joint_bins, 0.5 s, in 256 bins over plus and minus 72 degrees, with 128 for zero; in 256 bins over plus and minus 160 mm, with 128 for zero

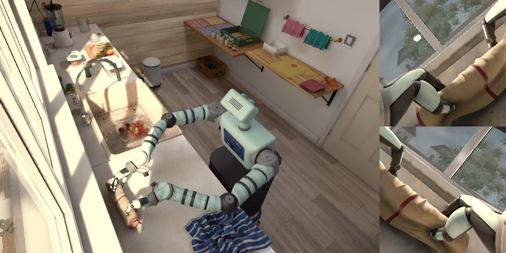R joints 100 38 -86 57 30 -28 98, 816 -73 974, 58 25 -78, 79 8 61, 18, tips 12 13 105, 19 43 106, 4 43 106. L joints 90 35 -64 64 27 -53 96, 802 77 974, 61 -13 -78, -79 -7 -61, 17, tips 12 -14 105, 17 -44 106, 3 -44 106. Torso joints 167. Base. Camera 915 702 2063, -41 -62 -67, -86 51 6

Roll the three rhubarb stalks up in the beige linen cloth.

123 128 132 131 121 126 131 9 128 128 128 128 128 128 128 128 128 124 128 129 130 123 128 131 8 128 128 128 128 128 128 128 128 128 128 128 128 128
